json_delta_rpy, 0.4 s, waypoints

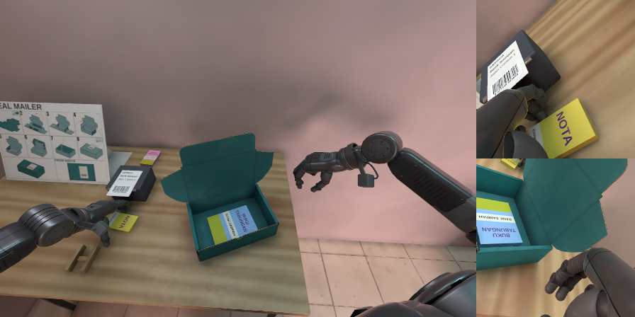R 372 -363 137, 6 6 -100, 72 69 8, 24, tips 15 27 124, 24 67 126, 6 66 125, -10 40 66, -21 39 59. L 514 221 14, 1 0 -100, -89 46 -1, 96, tips 15 9 124, 21 -122 114, 4 -101 125, -13 -111 120, -27 -92 108. Base. Camera 77 -30 612, 69 -25 -68, -34 -94 0

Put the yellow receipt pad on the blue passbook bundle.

{"right": {"position": {"x": 0.0, "y": -0.1, "z": 0.1}, "thumb": {"thumb_x": 0.3, "thumb_y": 0.5, "thumb_z": -0.4}, "index": {"index_x": 0.0, "index_y": -0.1, "index_z": 0.0}, "middle": {"middle_x": 0.0, "middle_y": -0.2, "middle_z": -0.1}, "ring": {"ring_x": 0.0, "ring_y": 0.0, "ring_z": 0.5}, "little": {"little_x": 0.3, "little_y": 0.0, "little_z": 0.0}}, "left": {"position": {"x": -1.2, "y": 0.0, "z": -0.5}, "rotation": {"roll": 0.2, "pitch": 0.4, "yaw": 0.0}, "grip": 0.97, "thumb": {"thumb_x": 0.1, "thumb_y": -16.1, "thumb_z": 0.5}, "index": {"index_x": -0.1, "index_y": -0.3, "index_z": -0.2}, "middle": {"middle_x": -0.1, "middle_y": -3.8, "middle_z": -0.2}, "ring": {"ring_x": 0.1, "ring_y": -0.2, "ring_z": -0.1}, "little": {"little_x": 0.1, "little_y": 13.2, "little_z": 0.7}}}
